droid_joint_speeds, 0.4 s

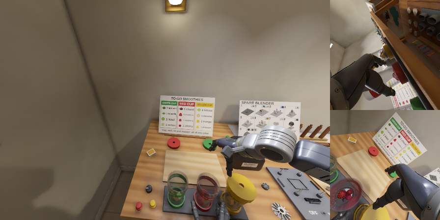R joints 68 101 -82 119 82 -62 40, 443 -197 199, -1 0 -100, 95 30 -1, 96, tips 17 -13 123, 23 106 124, 5 106 125, -10 41 61, -22 40 55. L joints -31 -9 -43 105 -72 -39 -18, 326 -139 67, 98 1 -18, -1 100 0, 87, tips 15 5 124, 21 -95 127, 4 -99 125, -12 -99 121, -28 -98 106. Torso joints 608. Base. Camera 122 7 615, 86 8 -50, 9 -100 0

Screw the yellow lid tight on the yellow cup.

[-0.74, -0.17, -0.33, -0.63, -0.21, 0.19, -0.13, 0.00, -0.002, 0.002, 0.000, 0.000, 0.000, 0.000, 0.000, 0.000, 0.000, 0.000, -0.001, 0.006, 0.001, -0.001, 0.003, 0.08, 0.10, 0.12, -0.04, 0.24, 0.15, -0.17, 0.10, 0.000, -0.002, 0.000, -0.002, -0.003, 0.001, 0.000, 0.003, 0.000, 0.000, 0.000, 0.000, 0.000, 0.000, 0.000, -0.001, 0.000, 0.000, 0.000]
